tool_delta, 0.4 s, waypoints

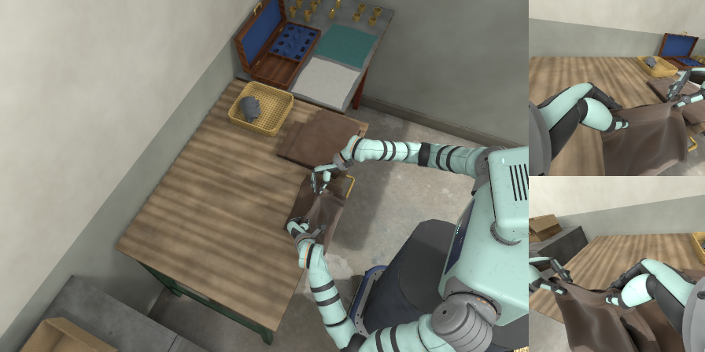R 121 1172 615, -26 61 -75, -89 15 44, 0, tips 11 29 105, 18 40 105, 3 41 106. L 72 1184 511, 43 63 64, 89 -15 -44, 1, tips 11 -28 106, 18 -41 105, 5 -41 106. Base. Camera 2148, -4 86 50, 100 5 0

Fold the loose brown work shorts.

R491518507504500505500t506536481i496477486m502488493 L490483508496500496499t506462480i496522488m499512493 B500500500
